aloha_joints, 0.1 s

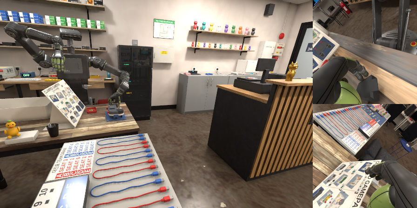R joints 142 24 -114 115 96 -68 87, 424 -45 1106, 0 0 -100, 100 0 0, 96, tips 15 -12 123, 21 106 124, 4 106 125, -13 107 122, -28 104 102. L joints 38 59 -47 84 102 -93 -106, 374 337 765, 0 0 -100, 52 85 0, 60, tips 15 -9 125, 24 -84 126, 6 -84 125, -10 -40 66, -21 -39 59. Torso joints 379. Base. Camera 1749 125 1244, -85 41 -32, 42 91 4
[0.658, 1.027, -0.825, 1.466, 1.777, -1.625, -1.848, 0.62, 0.015, -0.009, 0.125, 0.024, -0.084, 0.126, 0.006, -0.084, 0.125, -0.010, -0.040, 0.066, -0.021, -0.039, 0.059, 2.484, 0.423, -1.990, 2.016, 1.669, -1.194, 1.523, 1.00, 0.015, -0.012, 0.123, 0.021, 0.106, 0.124, 0.004, 0.106, 0.125, -0.013, 0.107, 0.122, -0.028, 0.104, 0.102, 0.379, 0.000, 0.000, 0.000]

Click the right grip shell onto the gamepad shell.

[0.653, 1.025, -0.826, 1.462, 1.773, -1.620, -1.854, 0.62, 0.015, -0.009, 0.125, 0.024, -0.084, 0.126, 0.006, -0.084, 0.125, -0.010, -0.040, 0.066, -0.021, -0.039, 0.059, 2.484, 0.423, -1.990, 2.016, 1.669, -1.194, 1.523, 1.00, 0.015, -0.012, 0.123, 0.021, 0.106, 0.124, 0.004, 0.106, 0.125, -0.013, 0.107, 0.122, -0.028, 0.104, 0.102, 0.379, 0.000, 0.000, 0.000]
